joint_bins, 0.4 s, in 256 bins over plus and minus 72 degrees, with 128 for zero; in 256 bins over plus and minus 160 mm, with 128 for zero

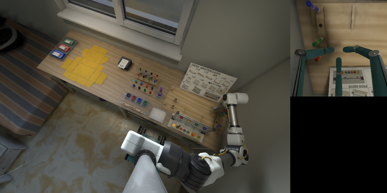R joints 37 48 -40 84 57 -92 -39, 573 -440 139, 0 0 -100, 51 86 0, 25, tips 0 -19 200, 17 10 200, -16 10 200. Torso joints 500. Base. Camera 27 13 1254, 33 16 -93, 42 -91 -1

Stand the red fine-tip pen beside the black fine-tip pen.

130 127 129 124 128 127 132 37 128 128 128 128 128 128 128 128 128 128 128 128 128
